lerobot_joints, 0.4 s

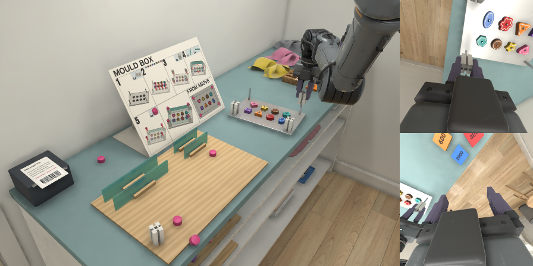R joints 36 -4 -7 66 3 -103 5, 619 -169 197, 0 0 -100, 0 -100 0, 94. L joints 22 -8 -23 70 20 -94 139, 531 67 99, 0 0 -100, 70 71 0, 26. Torso joints 651. Base. Camera -431 673 655, 81 -18 -57, -21 -98 1
{"right_j1.pos": 35.8, "right_j2.pos": -4.3, "right_j3.pos": -7.0, "right_j4.pos": 66.5, "right_j5.pos": 2.8, "right_j6.pos": -102.5, "right_j7.pos": 5.4, "right_grip.pos": 100, "left_j1.pos": 22.2, "left_j2.pos": -8.1, "left_j3.pos": -22.6, "left_j4.pos": 70.1, "left_j5.pos": 20.3, "left_j6.pos": -93.8, "left_j7.pos": 139.2, "left_grip.pos": 27, "t1.pos": 651.3, "forward.pos": 0.0, "left.pos": 0.0, "turn_left.pos": 0.0}

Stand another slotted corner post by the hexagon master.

{"right_j1.pos": 35.8, "right_j2.pos": -4.3, "right_j3.pos": -7.0, "right_j4.pos": 66.5, "right_j5.pos": 2.8, "right_j6.pos": -102.5, "right_j7.pos": 5.4, "right_grip.pos": 100, "left_j1.pos": 22.2, "left_j2.pos": -9.1, "left_j3.pos": -21.1, "left_j4.pos": 65.9, "left_j5.pos": 20.0, "left_j6.pos": -89.6, "left_j7.pos": 138.5, "left_grip.pos": 1, "t1.pos": 651.3, "forward.pos": 0.0, "left.pos": 0.0, "turn_left.pos": 0.0}
